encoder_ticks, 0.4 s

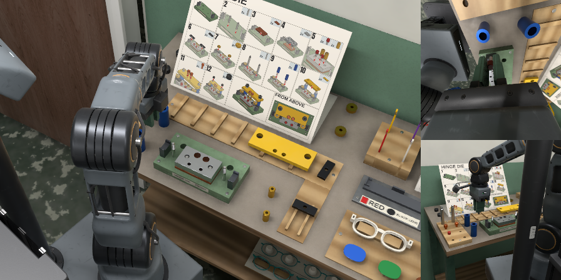R joints -37 -5 123 1 62 114, 316 196 127, 0 1 -100, 98 22 0, 12. Torso joints 360. Base. Camera -248 -487 1152, 47 41 -78, 67 -74 1
1626,1986,3448,2057,2756,3343,12,360,0,0,2048

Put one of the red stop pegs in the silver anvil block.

1813,1901,3544,2052,2749,3159,0,360,0,0,2048
